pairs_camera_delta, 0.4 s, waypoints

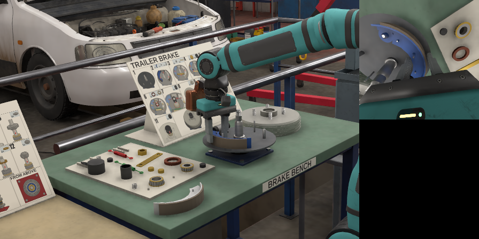R 113 52 1791, 5 95 30, -87 19 -46, 41. Camera 1466, -5 -95 -30

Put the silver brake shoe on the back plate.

position x=-4 y=-42 z=-19 rotation rx=+0.1 ry=+2.9 rz=+0.8
